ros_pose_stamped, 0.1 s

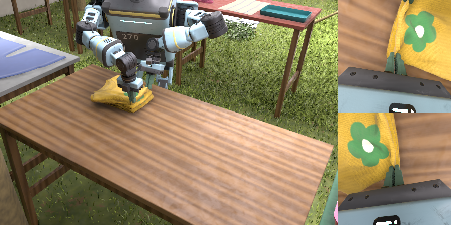R 533 83 68, -16 5 -99, 27 96 0, 3. L 391 123 69, 35 -9 -93, -26 -97 0, 5. Base. Camera 1840 501 881, -83 -15 -54, -20 98 3
right_pose: {position: {x: 0.5332, y: 0.0831, z: 0.0682}, orientation: {x: -0.136, y: -0.987, z: -0.013, w: 0.084}}
right_gripper: {position: 0.0034}
left_pose: {position: {x: 0.3912, y: 0.1234, z: 0.0690}, orientation: {x: 0.974, y: -0.129, z: 0.185, w: 0.022}}
left_gripper: {position: 0.0048}
base: {forward: 0.0000, left: 0.0000, turn_left: 0.000}

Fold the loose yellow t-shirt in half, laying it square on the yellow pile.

right_pose: {position: {x: 0.5347, y: 0.0868, z: 0.0669}, orientation: {x: -0.136, y: -0.987, z: -0.014, w: 0.083}}
right_gripper: {position: 0.0000}
left_pose: {position: {x: 0.3928, y: 0.1270, z: 0.0680}, orientation: {x: 0.973, y: -0.133, z: 0.188, w: 0.019}}
left_gripper: {position: 0.0000}
base: {forward: 0.0000, left: 0.0002, turn_left: 0.000}
